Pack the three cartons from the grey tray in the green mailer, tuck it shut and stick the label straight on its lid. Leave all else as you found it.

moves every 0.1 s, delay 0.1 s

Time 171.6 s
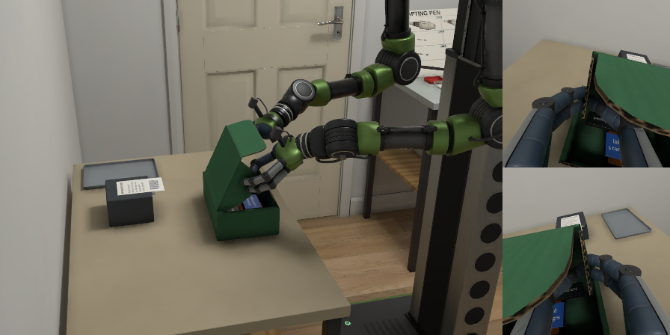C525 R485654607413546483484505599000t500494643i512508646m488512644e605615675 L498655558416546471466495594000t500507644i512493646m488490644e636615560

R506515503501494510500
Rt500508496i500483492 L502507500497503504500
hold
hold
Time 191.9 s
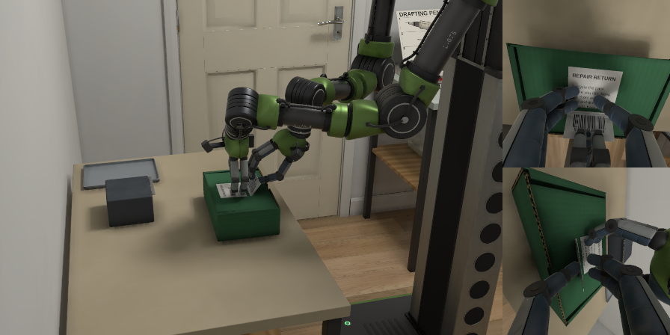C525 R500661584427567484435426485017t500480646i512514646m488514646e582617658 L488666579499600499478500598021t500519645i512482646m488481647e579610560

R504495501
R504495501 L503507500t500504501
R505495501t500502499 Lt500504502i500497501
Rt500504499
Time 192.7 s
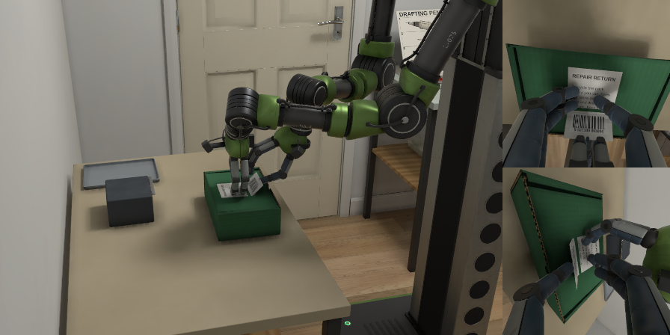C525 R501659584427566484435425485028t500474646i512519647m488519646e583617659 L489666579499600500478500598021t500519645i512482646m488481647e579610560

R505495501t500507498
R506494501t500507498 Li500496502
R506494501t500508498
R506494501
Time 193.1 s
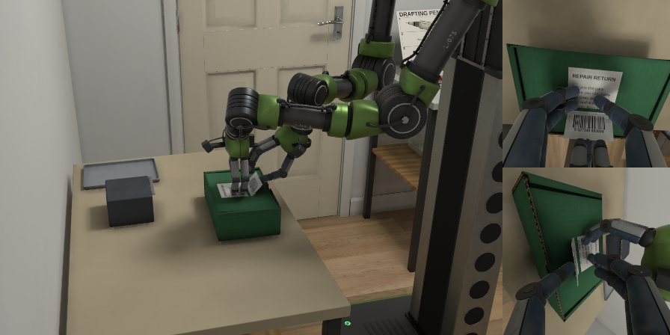C525 R502658584427566484435425485026t500476646i512519647m488519646e583617659 L489666579499600500478500598021t500519645i512482646m488481647e579610560

R505494501t500508497 Lt500505502
R505494501t500508497
Rt500501500 Li500495502
Rt500498501 Lt500506502
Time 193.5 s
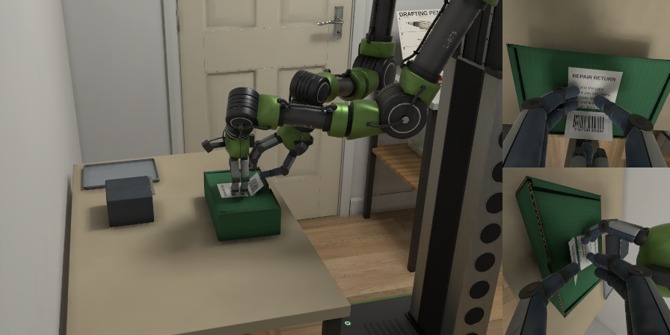C525 R503657584427566484435425485019t500483644i512519647m488519646e583617659 L489666579499600500478500598021t500519645i512482646m488481647e579610560

Rt500497501
Rt500498501
R500500500
hold
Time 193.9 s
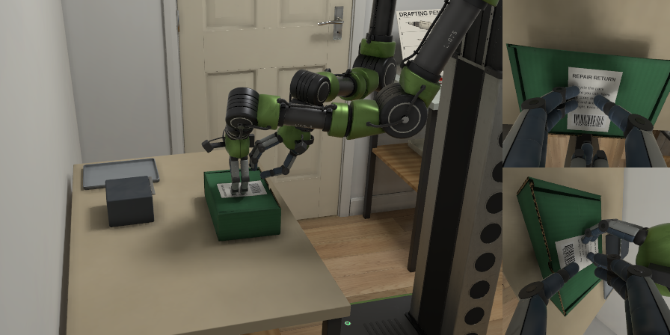C525 R503657584427567484435426485021t500481645i512519647m488519646e583617659 L489666579499600500478500598021t500519645i512482646m488481647e579610560

R502499501 Li500494502
R513494504 L503505500
R526489509 L504502501t500507502
R533484523 L514502504
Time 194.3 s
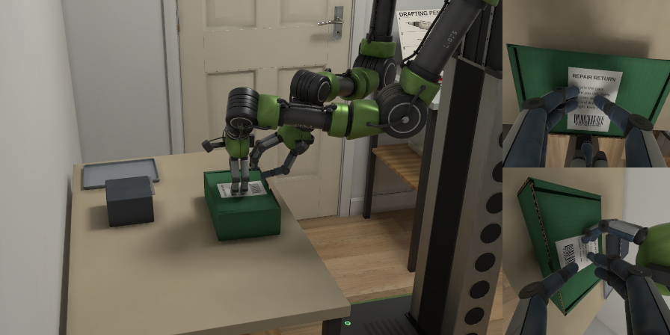C525 R505656585427567484435426485022t500480646i512519647m488519646e585617661 L489666579499600500478500598021t500520645i512482646m488481647e579610560

R532482538500500501500 L526502506
R526481553 L537503509
R520482562499500502500 L541504509t500503501
R516483567 L533505507t500501500
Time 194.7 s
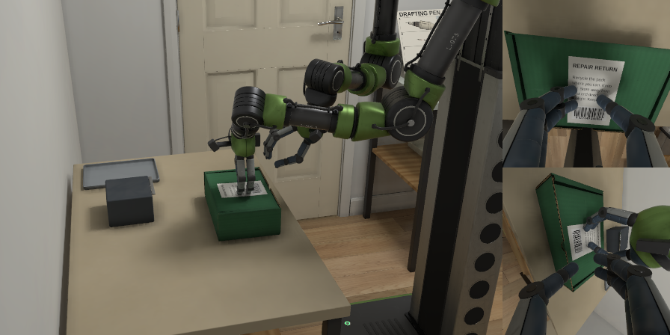C525 R513651594427567483435425485022t500480646i512519647m488519646e591617670 L494665580499600500478500598028t500524647i512478648m488481647e585612560

R513485567500501502500 L521506504t500499500i500499500
R511487557500501502500 L511507502t500498500i500501500
R508490544 L506507500t500498500
R506494527 Lt500498500i500502500
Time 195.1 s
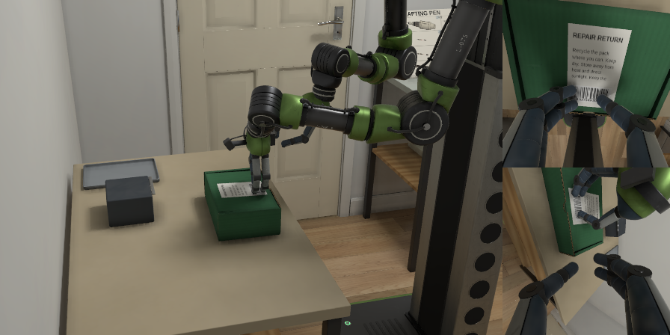C525 R517646614426565483436424486022t500480646i512519647m488519646e604614684 L501666582499600500478500598028t500524647i512477648m488481647e592614561

Lt500497499i500503499
R502499505 Li500504499
Lt500496499
Li500503500
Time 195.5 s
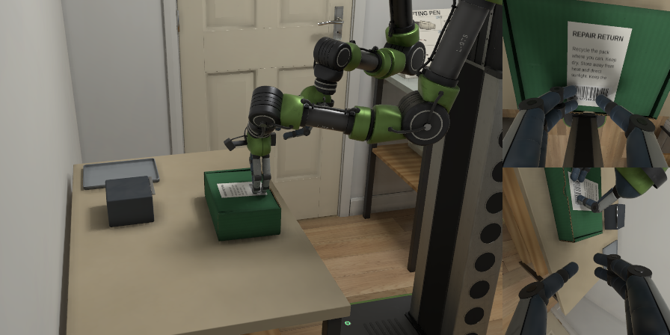C525 R519645621426565483437424486022t500480646i512519647m488519646e610612687 L502666582499600500478500598025t500522646i512479647m488481647e592614561

Lt500496499i500503499m500503499
Lt500492497i500506498m500506498
Lt500489496i500508497m500508497
Rt500492500i500508500m500509500 L502497499t500494498i500504499m500504499
Rt500483500i500517500m500517500 L502482500t500509502i500492502m500490502
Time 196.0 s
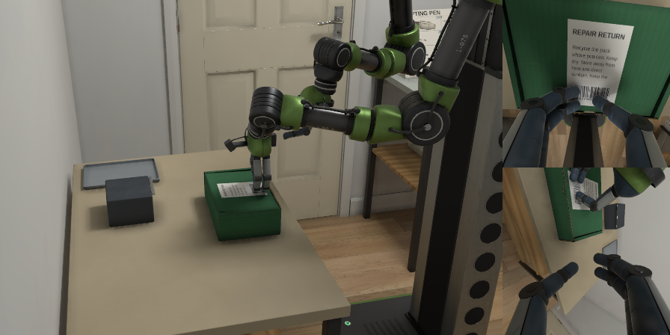C525 R519645621425565483437424486022t500480646i512519647m488519646e610612687 L502667582499600500478500598013t500515643i512484644m488486645e592614561

Rt500481500i500519500m500519500 L502467494500501501500t500524503i500478503m500477502
R501499500i500514500 L504457483499501504500t500526503i500476502m500475502
Rm500507500 L506457467499503506500m500483500
L508461453498504509500t500508500m500491500
